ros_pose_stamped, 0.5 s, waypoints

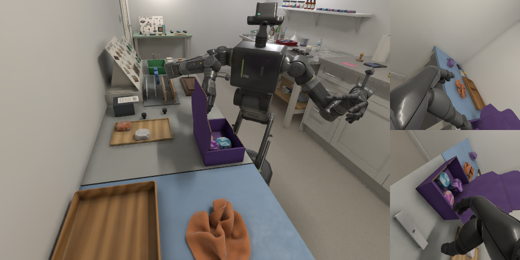R 462 -136 112, 29 -29 -91, 76 65 3, 77, tips 15 1 124, 24 93 125, 6 93 125, -10 40 66, -21 40 59. L 439 417 248, 60 -80 -6, -80 -61 2, 96, tips 15 12 123, 21 -106 124, 4 -106 125, -13 -107 122, -28 -104 102. Base. Camera 1331 270 590, -74 -39 -54, -47 88 1
right_pose: {position: {x: 0.4625, y: -0.1360, z: 0.1121}, orientation: {x: 0.413, y: 0.886, z: -0.073, w: 0.196}}
right_gripper: {position: 0.0767}
right_thumb: {thumb_x: 0.0152, thumb_y: 0.0009, thumb_z: 0.1245}
right_index: {index_x: 0.0235, index_y: 0.0926, index_z: 0.1253}
right_middle: {middle_x: 0.0063, middle_y: 0.0925, middle_z: 0.1248}
right_ring: {ring_x: -0.0100, ring_y: 0.0404, ring_z: 0.0656}
right_little: {little_x: -0.0213, little_y: 0.0396, little_z: 0.0591}
left_pose: {position: {x: 0.4390, y: 0.4172, z: 0.2482}, orientation: {x: 0.657, y: -0.316, z: 0.610, w: 0.312}}
left_gripper: {position: 0.0960}
left_thumb: {thumb_x: 0.0150, thumb_y: 0.0120, thumb_z: 0.1231}
left_index: {index_x: 0.0211, index_y: -0.1056, index_z: 0.1242}
left_middle: {middle_x: 0.0040, middle_y: -0.1062, middle_z: 0.1253}
left_ring: {ring_x: -0.0126, ring_y: -0.1069, ring_z: 0.1215}
left_little: {little_x: -0.0281, little_y: -0.1044, little_z: 0.1022}
base: {forward: 0.0000, left: 0.0000, turn_left: 0.000}

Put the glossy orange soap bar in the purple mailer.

right_pose: {position: {x: 0.4555, y: -0.2539, z: 0.1016}, orientation: {x: 0.416, y: 0.887, z: -0.075, w: 0.187}}
right_gripper: {position: 0.0768}
right_thumb: {thumb_x: 0.0153, thumb_y: 0.0009, thumb_z: 0.1245}
right_middle: {middle_x: 0.0064, middle_y: 0.0927, middle_z: 0.1248}
right_little: {little_x: -0.0213, little_y: 0.0386, little_z: 0.0601}
left_pose: {position: {x: 0.4383, y: 0.4168, z: 0.2488}, orientation: {x: 0.657, y: -0.316, z: 0.610, w: 0.311}}
base: {forward: 0.0001, left: -0.0001, turn_left: 0.000}
